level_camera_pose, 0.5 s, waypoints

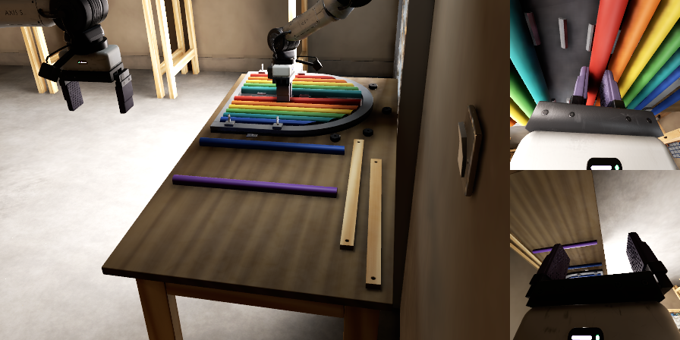R -309 371 910, 0 100 0, -97 0 24, 94. L 55 632 1522, -2 99 -14, -23 -15 -96, 21. Base. Camera 669, -3 50 86, 100 6 0
R423593477500600500403500524094 L514658630498599486477485404021 B500500500

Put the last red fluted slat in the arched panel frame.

R423593478 L514659631497599485477485404036
